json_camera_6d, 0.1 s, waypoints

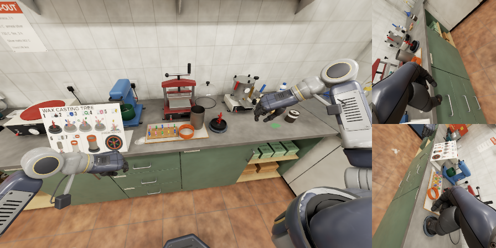R 316 -19 520, 1 57 82, -99 -9 7, 9, tips 15 30 124, 15 63 125, 6 44 74, -10 40 66, -21 39 59. L -270 196 508, -10 57 82, -92 26 -29, 10, tips 15 -28 124, 15 -64 125, 6 -44 74, -10 -40 66, -22 -39 59. Base. Head -12 42. Camera 656, 0 -74 -67
{"right": {"position": [0.316, -0.019, 0.520], "rotation": [-0.111, 0.818, -0.564, -0.994, -0.088, 0.068], "gripper": 0.009, "thumb": [0.015, 0.030, 0.124], "index": [0.015, 0.063, 0.125], "middle": [0.006, 0.044, 0.074], "ring": [-0.010, 0.040, 0.066], "little": [-0.021, 0.039, 0.059]}, "left": {"position": [-0.270, 0.196, 0.508], "rotation": [0.375, 0.780, -0.501, -0.922, 0.258, -0.288], "gripper": 0.010, "thumb": [0.015, -0.028, 0.124], "index": [0.015, -0.064, 0.125], "middle": [0.006, -0.044, 0.074], "ring": [-0.010, -0.040, 0.066], "little": [-0.022, -0.039, 0.059]}, "base": [0.000, 0.000, 0.000], "head": [-0.203, 0.734]}

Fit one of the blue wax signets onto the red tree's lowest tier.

{"right": {"position": [0.321, -0.017, 0.519], "rotation": [0.005, 0.833, -0.554, -1.000, 0.003, -0.006], "gripper": 0.009, "thumb": [0.014, 0.030, 0.124], "index": [0.015, 0.064, 0.125], "middle": [0.006, 0.044, 0.074], "ring": [-0.010, 0.041, 0.067], "little": [-0.021, 0.039, 0.060]}, "left": {"position": [-0.270, 0.197, 0.508], "rotation": [0.374, 0.783, -0.497, -0.923, 0.260, -0.285], "gripper": 0.010, "thumb": [0.015, -0.030, 0.124], "index": [0.015, -0.065, 0.125], "middle": [0.006, -0.044, 0.075], "ring": [-0.010, -0.040, 0.066], "little": [-0.021, -0.039, 0.059]}, "base": [0.000, 0.000, 0.000], "head": [-0.203, 0.734]}
